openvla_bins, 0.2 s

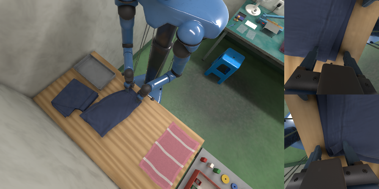R -113 -53 1261, -4 49 87, -63 66 -40, 62. L -16 36 1235, -20 34 92, 63 -68 39, 72. Base. Camera 1178, 8 -36 -93

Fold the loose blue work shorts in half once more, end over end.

128 128 128 128 128 128 168 128 128 128 128 128 128 195 128 128 128
